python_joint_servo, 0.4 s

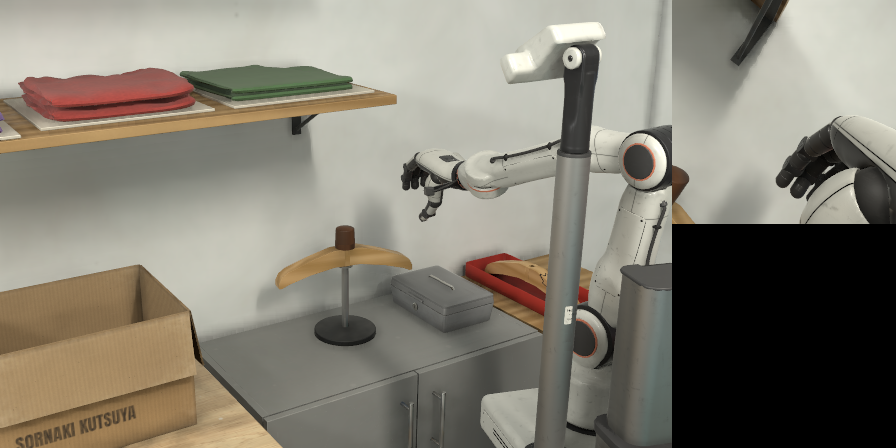R joints -22 -18 130 -122 15 118, 613 184 379, 60 10 -80, 78 14 61, 71, tips 21 20 177, 30 112 178, 5 112 178, -18 113 173, -39 116 155. Torso joints 487. Base. Camera -1252 820 983, 92 -22 -32, -23 -97 -1
arm.servo_j([-0.376, -0.319, 2.275, -2.127, 0.257, 2.062])
arm.gripper.move(0.071)
arm.move_thumb(0.021, 0.020, 0.177)
arm.move_index(0.030, 0.112, 0.178)
arm.move_middle(0.005, 0.112, 0.178)
arm.move_ring(-0.018, 0.113, 0.173)
arm.move_little(-0.039, 0.116, 0.155)
torso.move(0.487)
base.move(0.000, 0.000, 0.000)

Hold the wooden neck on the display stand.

arm.servo_j([-0.369, -0.327, 2.284, -2.142, 0.259, 2.077])
arm.gripper.move(0.070)
arm.move_ring(-0.018, 0.112, 0.173)
arm.move_little(-0.039, 0.115, 0.155)
